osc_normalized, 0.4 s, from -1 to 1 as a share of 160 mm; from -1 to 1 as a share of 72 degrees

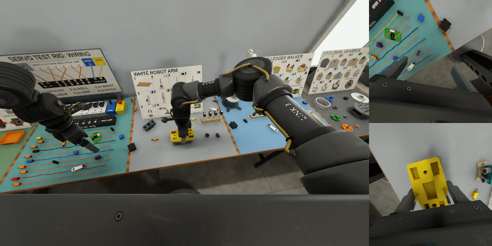R 467 13 870, 0 0 -100, 99 16 0, 78. L 355 406 1009, 0 0 -100, -62 -78 0, 110. Base. Head 0 55. Camera 123 1 1476, 57 0 -82, 0 -100 0

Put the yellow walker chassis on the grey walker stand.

[0.031, 0.014, -0.053, 0.000, 0.000, 0.000, -0.23, 0.000, 0.000, 0.000, 0.000, 0.000, 0.000, -1.00, 0.000, 0.000, 0.000, 0.000, 0.000]
